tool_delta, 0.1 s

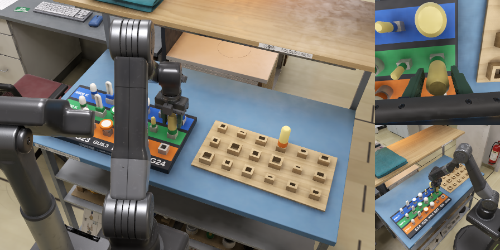R -47 1044 1049, 0 100 0, 93 0 -37, 47. Base. Camera 1997, 1 71 70, 100 -1 0

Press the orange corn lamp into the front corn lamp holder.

R499500467500500500500 B500500500
